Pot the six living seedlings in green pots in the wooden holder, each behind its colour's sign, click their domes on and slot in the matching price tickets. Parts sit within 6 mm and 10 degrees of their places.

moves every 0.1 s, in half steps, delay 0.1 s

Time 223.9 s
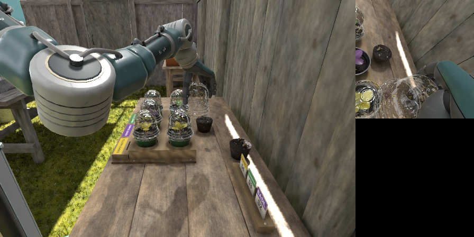C525 R515555408500600500571500571083t515497624i521596625m504594625r488589622l472591608e464520318

R462502616
R464512614
R464522612
R467542600
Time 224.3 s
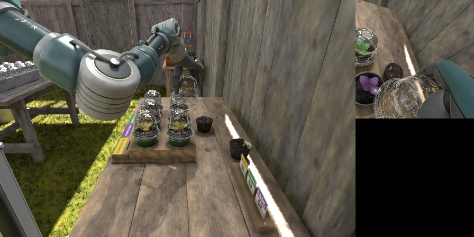C525 R507555434500600500571500571083t515497624i521596625m504594625r488589622l472591608e468524338

R473560584
R481570555e484520545
R490564529
R496540508
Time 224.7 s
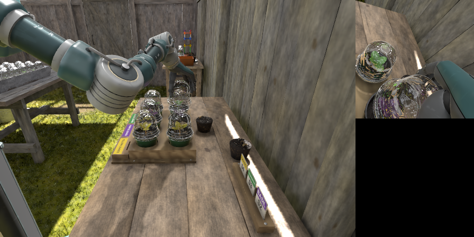C525 R502566451500600500571500571083t515497624i521596625m504594625r488589622l472591608e465528353

hold
hold
R496498500
hold
